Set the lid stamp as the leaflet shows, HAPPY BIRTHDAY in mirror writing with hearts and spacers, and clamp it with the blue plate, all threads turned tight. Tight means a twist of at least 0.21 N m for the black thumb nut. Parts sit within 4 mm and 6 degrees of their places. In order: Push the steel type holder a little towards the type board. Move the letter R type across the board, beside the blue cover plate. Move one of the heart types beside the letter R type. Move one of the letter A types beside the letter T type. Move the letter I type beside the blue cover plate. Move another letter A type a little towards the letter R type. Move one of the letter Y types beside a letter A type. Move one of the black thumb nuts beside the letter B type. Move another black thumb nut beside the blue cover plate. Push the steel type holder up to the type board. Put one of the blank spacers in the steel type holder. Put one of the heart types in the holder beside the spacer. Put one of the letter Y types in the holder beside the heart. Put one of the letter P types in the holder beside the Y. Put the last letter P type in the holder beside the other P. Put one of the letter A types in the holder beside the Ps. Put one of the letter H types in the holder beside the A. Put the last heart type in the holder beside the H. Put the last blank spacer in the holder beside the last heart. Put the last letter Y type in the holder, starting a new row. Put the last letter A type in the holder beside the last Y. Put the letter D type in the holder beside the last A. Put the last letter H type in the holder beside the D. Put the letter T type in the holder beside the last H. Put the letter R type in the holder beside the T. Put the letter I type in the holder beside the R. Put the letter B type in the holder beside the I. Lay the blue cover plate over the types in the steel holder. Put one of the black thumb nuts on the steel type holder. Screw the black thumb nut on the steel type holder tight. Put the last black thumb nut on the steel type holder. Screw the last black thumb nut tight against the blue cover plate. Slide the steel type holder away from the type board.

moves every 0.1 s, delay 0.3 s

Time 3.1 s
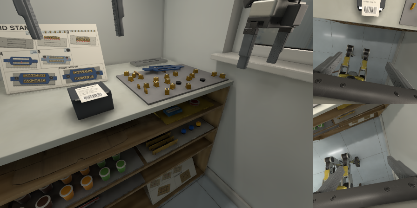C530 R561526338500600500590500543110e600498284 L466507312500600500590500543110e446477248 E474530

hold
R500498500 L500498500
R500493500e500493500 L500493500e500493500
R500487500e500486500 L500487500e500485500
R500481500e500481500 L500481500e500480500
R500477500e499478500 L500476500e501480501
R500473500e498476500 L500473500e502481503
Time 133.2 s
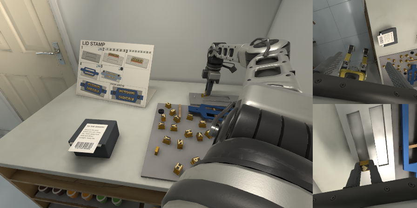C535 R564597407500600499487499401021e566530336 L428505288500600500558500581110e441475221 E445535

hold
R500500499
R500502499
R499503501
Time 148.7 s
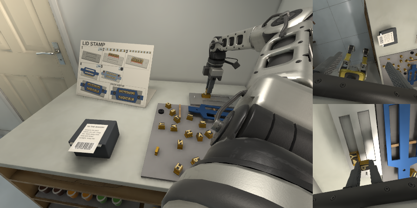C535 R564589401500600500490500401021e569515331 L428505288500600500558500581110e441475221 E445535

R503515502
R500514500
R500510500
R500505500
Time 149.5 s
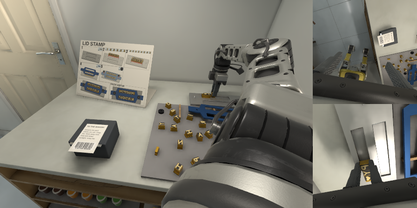C535 R572598406500600500487500401021e567529336 L428505288500600500558500581110e441475221 E445535

R499502499
R500504499
R500503500
R498503502
R497501503
R497500502
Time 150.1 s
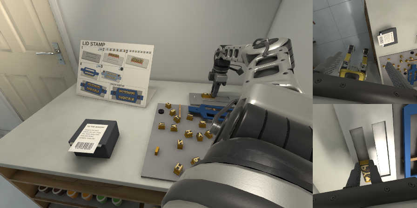C535 R572599406500600500487500401021e567529336 L428505288500600500558500581110e441475221 E445535

R497501501
R498502500
R499504500
hold
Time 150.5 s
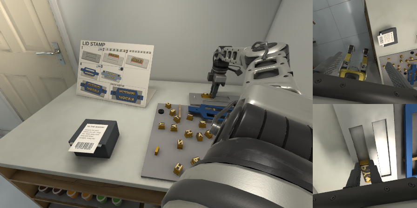C535 R571600406500600499487499401021e566532336 L428505288500600500558500581110e441475221 E445535

hold
hold
R500500500
hold
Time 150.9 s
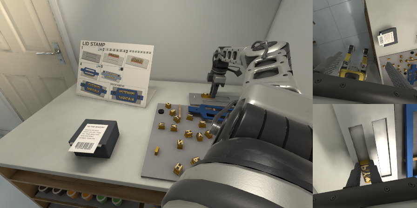C535 R571600406500600500487500401021e566531336 L428505288500600500558500581110e441475221 E445535

hold
hold
R500501500500500500512
hold
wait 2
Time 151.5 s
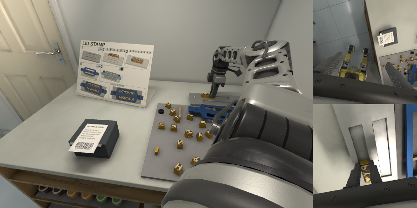C535 R571600406500600500487500401021e566530336 L428505288500600500558500581110e441475221 E445535

R500498500
R500493500
R498488499
R496484494499502499500
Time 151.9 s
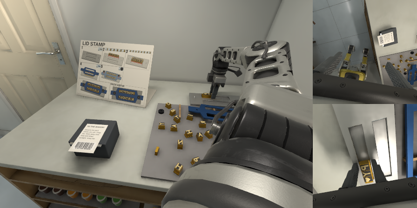C535 R571601406500600500487500401033e566531336 L428505288500600500558500581110e441475221 E445535

R492485484498505499500
R486488470497510499500
R482492457495514498500
R479497449494517497500
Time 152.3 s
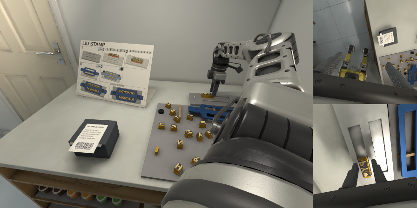C535 R570595404501600499485499401033e567526335 L428505288500600500558500581110e441475221 E445535

R477500446493518497500
R475500446493518496500
R475499446493518496500
R475499446494518495500
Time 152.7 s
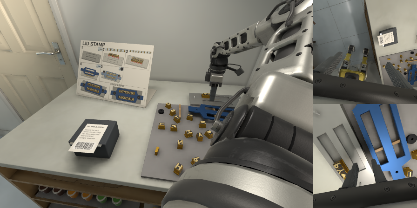C535 R562593386504600492464494407033e569507328 L428505288500600500558500581110e441475221 E445535

R475500446494518495500
R475500446494517494500
R475499446494517494500
R475499446494517494500
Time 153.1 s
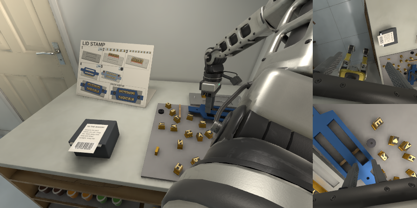C535 R551592362507598482439489421033e566494321 L428505288500600500558500581110e441475221 E445535

R475500446494518493500e493489493
R475501446495518492500e507500495
R476502448495517492500e515508498
R478504451495515493500e505507504
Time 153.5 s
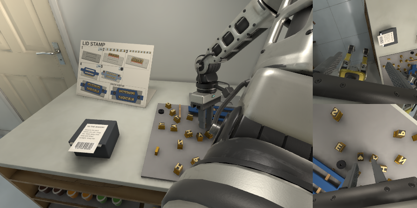C535 R541592339510595471420490440033e559484316 L428505288500600500558500581110e441475221 E445535

R481505458496513493500e493502508
R486504470498510495500
R492503483498506497500
R497501493
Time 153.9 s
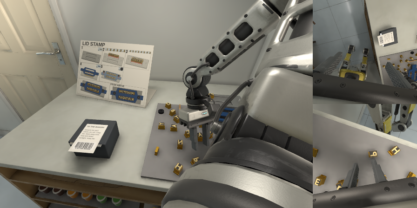C535 R531593319512592463409496459033e561485315 L428505288500600500558500581110e441475221 E445535

hold
hold
R500504501
R500508500
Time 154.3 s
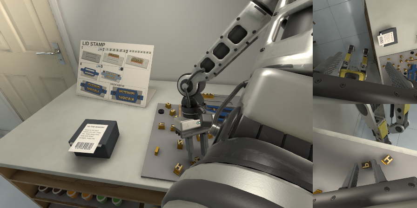C535 R528594310514590460405500468033e558485318 L428505288500600500558500581110e441475221 E445535

R500512500500501500500
R500513500
R500510500
R500507500500500500479
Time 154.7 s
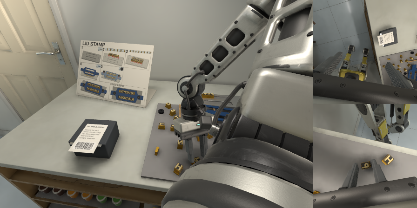C535 R527597310514590459405500468033e558486319 L428505288500600500558500581110e441475221 E445535

hold
hold
hold
R500499501
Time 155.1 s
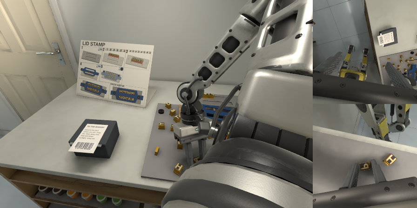C535 R528601310514590459405500469021e556489323 L428505288500600500558500581110e441475221 E445535

R500494501
R500487500
R500483500
R499482501500502500500
R493486506500509500500
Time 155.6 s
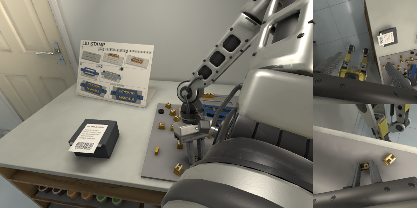C535 R527599311513590459405500469021e557489322 L428505288500600500558500581110e441475221 E445535

R487491512500517500500
R480495519500527500500
R475499523500534500500
R472500526500536500500
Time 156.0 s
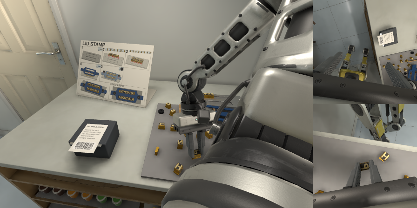C535 R525592312510591459402500478021e559485317 L428505288500600500558500581110e441475221 E445535

R472500527500537500500
R474501526500536500500
R477503524501532500500
R483507518501523500500
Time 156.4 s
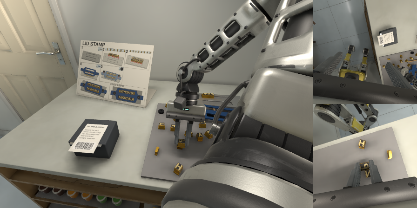C535 R516592321492590458402501520021e559486318 L428505288500600500558500581110e441475221 E445535

R489510511500514501500
R495513505500507501500
R499515501
R500514499
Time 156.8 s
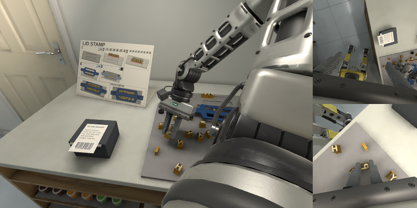C535 R506594331474591467423501564021e557488321 L428505288500600500558500581110e441475221 E445535

R500510500
R500506500
hold
hold
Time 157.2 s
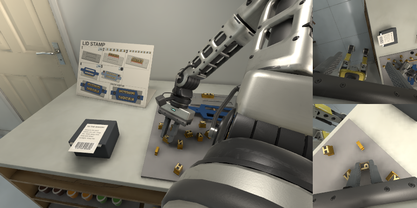C535 R505600332472590468426500567021e557492325 L428505288500600500558500581110e441475221 E445535

R500501500500500500512
hold
hold
hold
R500499500
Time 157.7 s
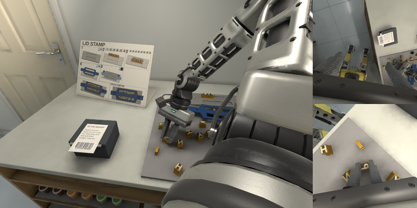C535 R505601332472591468425500567031e556493326 L428505288500600500558500581110e441475221 E445535

R500495500
R500490500
R500486500
R500485500500499500500
R500490500502495501500
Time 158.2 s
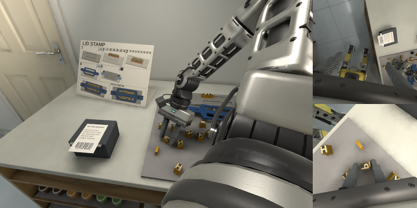C535 R505600332472590468425500567033e556492326 L428505288500600500558500581110e441475221 E445535

R500497500505489503500
R501500500509478505500
R501501500512469506500
R500501500514463507500
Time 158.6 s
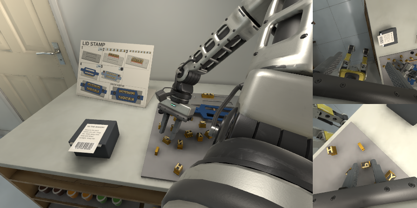C535 R505595332472591469425499566033e557489322 L428505288500600500558500581110e441475221 E445535

R500501500514459508500
R500500501514457507500
R500500501514457507500
R500500500513457506500
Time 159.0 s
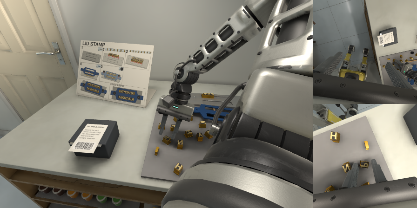C535 R505595332476593473405483526033e560490322 L428505288500600500558500581110e441475221 E445535

R501501500513457505500
R501501501512457504500
R501500501511457504500
R500500501510456503500
